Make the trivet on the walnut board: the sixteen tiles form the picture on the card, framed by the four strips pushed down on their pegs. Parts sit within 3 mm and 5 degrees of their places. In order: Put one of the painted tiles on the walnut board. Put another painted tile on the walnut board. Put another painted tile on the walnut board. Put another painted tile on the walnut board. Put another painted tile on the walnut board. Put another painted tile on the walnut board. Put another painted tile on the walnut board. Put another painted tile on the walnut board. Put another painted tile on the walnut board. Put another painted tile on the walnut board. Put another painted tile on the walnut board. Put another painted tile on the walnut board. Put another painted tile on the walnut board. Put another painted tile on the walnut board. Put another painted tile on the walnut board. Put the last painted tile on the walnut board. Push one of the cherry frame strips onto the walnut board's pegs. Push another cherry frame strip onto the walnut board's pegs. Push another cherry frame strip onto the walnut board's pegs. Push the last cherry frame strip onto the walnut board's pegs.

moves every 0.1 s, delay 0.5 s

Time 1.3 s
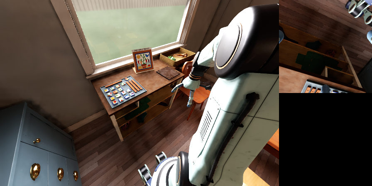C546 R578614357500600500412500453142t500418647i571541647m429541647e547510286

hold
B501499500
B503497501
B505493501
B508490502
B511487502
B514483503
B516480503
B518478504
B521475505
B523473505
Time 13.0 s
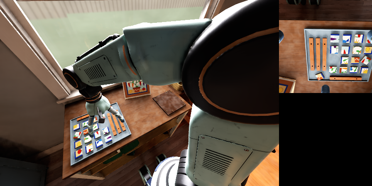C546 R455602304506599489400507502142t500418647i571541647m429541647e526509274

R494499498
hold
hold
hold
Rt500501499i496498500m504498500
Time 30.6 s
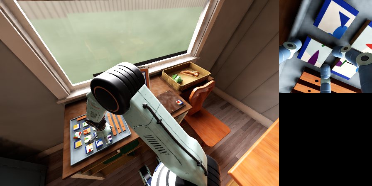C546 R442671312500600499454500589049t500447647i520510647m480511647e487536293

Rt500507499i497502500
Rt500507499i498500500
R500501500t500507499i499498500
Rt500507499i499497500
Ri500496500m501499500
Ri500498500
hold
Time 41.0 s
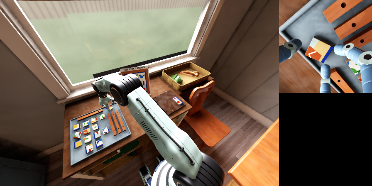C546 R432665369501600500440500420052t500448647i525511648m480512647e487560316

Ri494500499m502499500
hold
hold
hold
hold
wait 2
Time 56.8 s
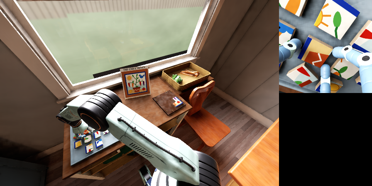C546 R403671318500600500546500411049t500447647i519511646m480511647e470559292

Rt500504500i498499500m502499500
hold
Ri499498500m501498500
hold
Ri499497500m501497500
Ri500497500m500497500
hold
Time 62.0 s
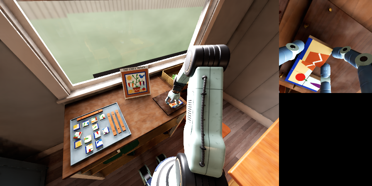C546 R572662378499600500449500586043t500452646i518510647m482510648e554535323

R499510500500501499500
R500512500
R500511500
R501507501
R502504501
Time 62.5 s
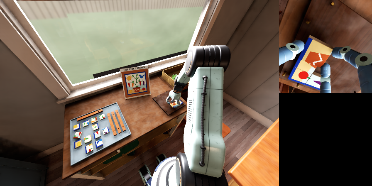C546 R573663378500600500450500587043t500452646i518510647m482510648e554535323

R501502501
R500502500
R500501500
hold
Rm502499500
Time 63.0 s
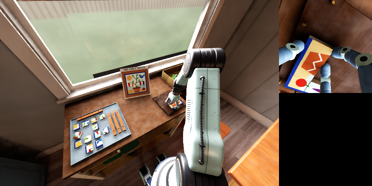C546 R573668378501600500451500587043t500452646i518510647m482510648e554538325

hold
Rt500495500i502501500m499502500
Rt500493500
Rt500493500i501502500m498501500
Rt500497500i501502500m498500500
Rt500501500m497500500
Rt500503500i502501500m497499500
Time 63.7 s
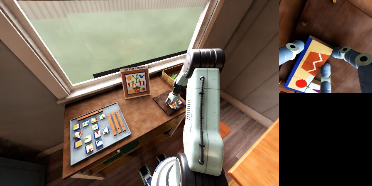C546 R573669379501600500451500587043t500452646i518510647m482511648e555539326

Rm498500500
Rm500500499
Ri500499499m501501499
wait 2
R500487500
R499477500
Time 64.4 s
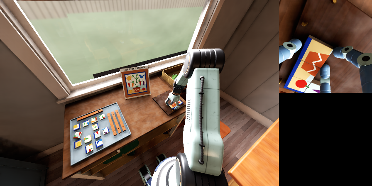C546 R573669378501600500450500587049t500448646i520511646m480511646e555539326

R494482498
R488493497500501500500t500499500
R478499493500502500500
R466499489500503500500
R453498484500504501500
R443497481500505501500
R439498479500505500500
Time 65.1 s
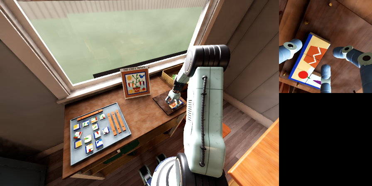C546 R571662378501600501451500587049t500448646i520511646m480512646e553535323

R438499479499505500500
R438499479499505501500
R438500479499505501500
R440500480500504501500
R440500480500504501500
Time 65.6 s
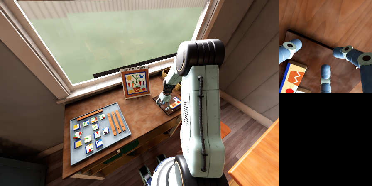C546 R544661370501600501458499591049t500448646i520511646m480512646e540529316

R438500480500505501500
R439500480499505501500
R439500480499505501500
R438501480500505501500
R439501480500505501500
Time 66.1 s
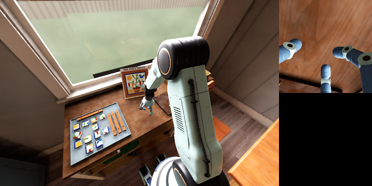C546 R510661358501600501466500594049t500448646i520511646m480512646e524526310

R440501480499505501500
R438502479499505501500
R438502480500504501500
R438502480500504501500
R439502479500505501500
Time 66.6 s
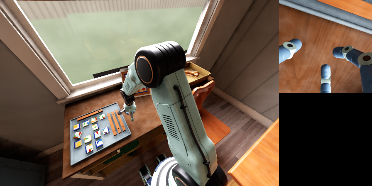C546 R480661349501600501475500597049t500448646i520511646m480512646e512528306

R440503480500505501500
R440503480499505501500
R440503480499505501500
R439503480500504501500
R439504480500504501500
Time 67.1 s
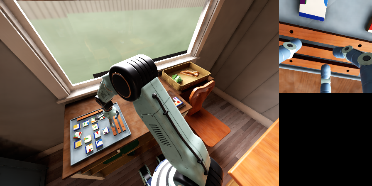C546 R446662338501600500484500599049t500448646i520511646m480512646e496535302

R441504480500505500500
R450504483500504501500
R461503487500503501500
R472502491500502501500
R481502495
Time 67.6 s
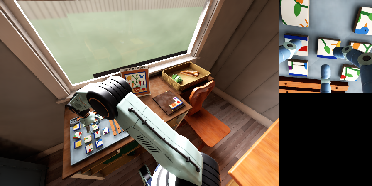C546 R412663327501600500493500600049t500448646i520511646m480512646e479549297

R489502497500501501500
R494501498
hold
hold
hold
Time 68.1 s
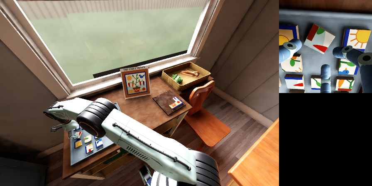C546 R390665320501600500499500600049t500447646i520511646m480512646e465568291

R500506501
R500512501501499500500
R500513500
R500510500
R500507500
R500505500
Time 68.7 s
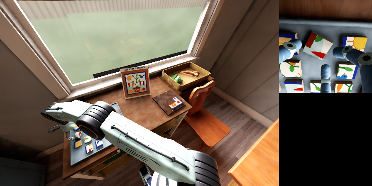C546 R387665319500600500500500600049t500447646i520511646m480512646e464572290

hold
R500501500i500501501
Ri499501500
hold
Rt500506500i500501501m502499501
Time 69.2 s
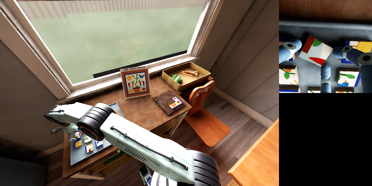C546 R388671319500600500499500600049t500448646i520511646m480512646e463575291

Ri498499500m502499500
Rt500506500
Rt500505500i498499500m501498500
Rt500506499i499498500
hold
Ri499497500
Rt500504500i500496500
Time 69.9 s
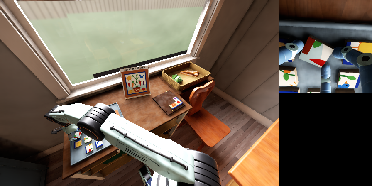C546 R388671319500600500499500600044t500452647i518511646m481511647e463575291

hold
Ri500496500
hold
hold
R500495500
R500489500
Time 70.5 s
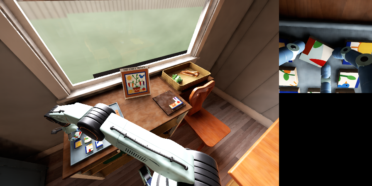C546 R387671319500600501499499600043t500453646i518511647m481511647e463575291

R500484500
R500485500
R500490500
hold
hold
hold
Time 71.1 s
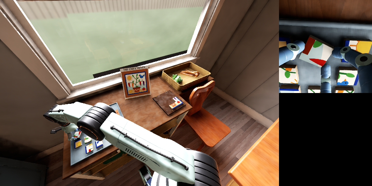C546 R387668319500600501499499600043t500453647i518510648m481511647e464573290

R505499502
R512498505
R522497510500499500500
R531497514500497500500
R543497519500496500500
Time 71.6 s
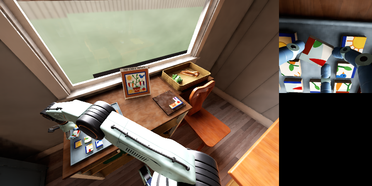C546 R387665319500600500499500600043t500453647i518510648m481511647e464571290

R553496523500496500500
R557496525500496500500
R557497525499496500500
R557497525499496500500
R556497525500495499500
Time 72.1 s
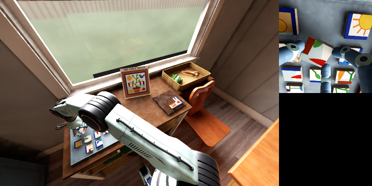C546 R402664325500600501495499600043t500453647i518510648m482511647e472558295

R557498525500495499500
R557498525500496500500
R557498526500496500500
R556498525500496499500
R557499525500496499500
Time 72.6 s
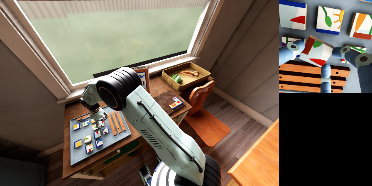C546 R431662337499600500488500599043t500453647i518510648m482511647e486544301

R556499525501495499500
R557499526501495499500
R557499525500496500500
R557499525500496500500
R558500525500496499500
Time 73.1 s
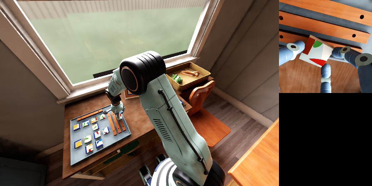C546 R462661351498600500480500598043t500453647i518510648m482511647e502535307

R557500525500496499500
R556500525500495500500
R556500526501495500500
R557501526501496499500
R558501525500496499500
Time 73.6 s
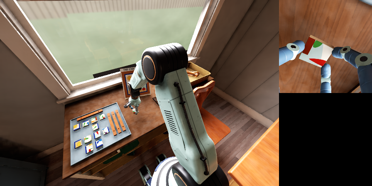C546 R497661366498600500470499596043t500453647i518510648m482511647e519531314

R556501525500495500500
R557501526501495500500
R557501525501496499500
R557502525501496499500
R554502524500496499500
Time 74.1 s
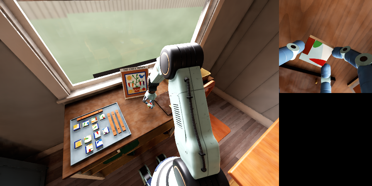C546 R529661379497600500462499593043t500453647i518510648m482511647e534534321

R547502521500496500500
R538502516501497500500
R527502511
R517501508501499499500
R510501505500499499500
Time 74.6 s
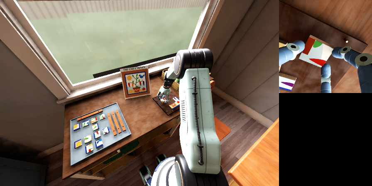C546 R557662391497600500455498589043t500453647i518510648m482511647e546539327

R505500502
hold
hold
hold
R499506501
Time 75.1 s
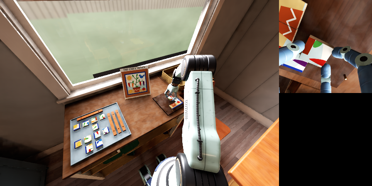C546 R574663398497600501451498587043t500453647i518510648m482511647e556546331

R499511501
R499512501
R500510500
R500507500
R501505500
hold
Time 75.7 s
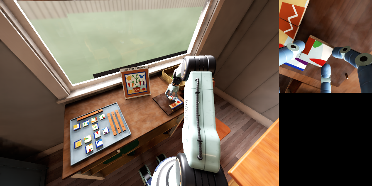C546 R574664399497600500451498587043t500453647i518510648m482511647e557549333

R500501500
hold
R500500500
hold
hold
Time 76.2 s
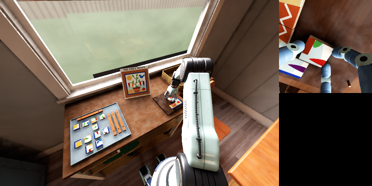C546 R574669399497600500451498587043t500453647i518510648m482511647e557551334

Rt500493500i502501499m498500499
hold
Rt500493500i501502500m497500500
Ri501501500m499500500
Rt500500499
Rt500502500
Rm501500500
hold
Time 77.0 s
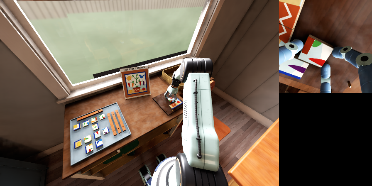C546 R574669399497600500451498587047t500448647i519511647m481511646e557551334

hold
R499499501494499495500
R499498500488499490500
R502499498486499489500
R505499496488500492500
R506499493493500496500
R506500492
R505500493
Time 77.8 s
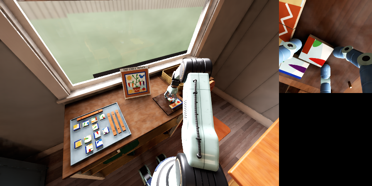C546 R574668399500600497451503587049t500448647i520512647m480511647e556552335

R503500496
R502500498
hold
R500500500
hold
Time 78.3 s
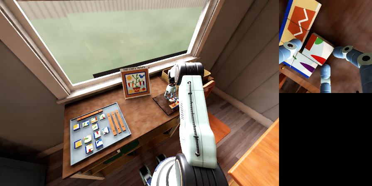C546 R577668396512597480451523584049t500448647i520512647m480511647e554557338

hold
R499497501
R499492502
R499484501
R499480500
R495486497500502499500
R489494494501504499500
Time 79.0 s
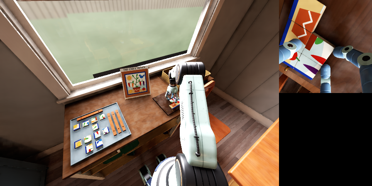C546 R578667395512597480451523584049t500448647i520512647m480511647e555556337

R478498489502507499500
R468498484502511499500
R456498476503515499500
R447498472504517499500
R442499469504519498500
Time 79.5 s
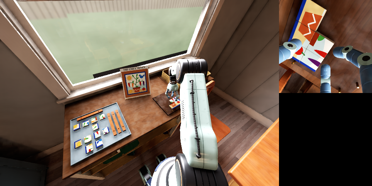C546 R575661394512597481454523586049t500448647i520512647m480511647e553551335

R442499468504520498500
R442500469504520499500
R443500470504520500500
R444500470503519500500
R444501469503519500500
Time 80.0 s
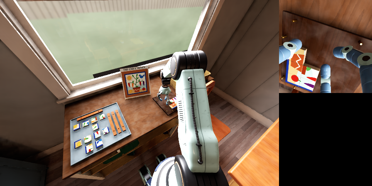C546 R553660383510598484477518596049t500448647i520512647m480511647e544542329

R443502469503520500500
R442502469503520500500
R442502469503520501500
R442502470503520501500
R443503470503519501500
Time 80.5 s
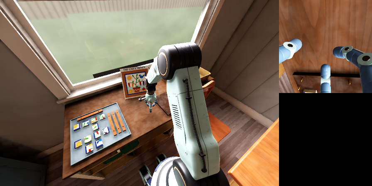C546 R522660366508599488514510598049t500448647i520512647m480511647e529532318

R442504469503519501500
R442504469503520501500
R442505470503520501500
R443505471503519502500
R444505470502519502500
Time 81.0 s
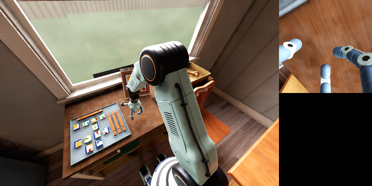C546 R490661350505600493550504587049t500448647i520512647m480511647e515529309

R451505474502517502500
R462504480502513502500
R474503487501509501500
R483503491500506501500
R490502495500504501500
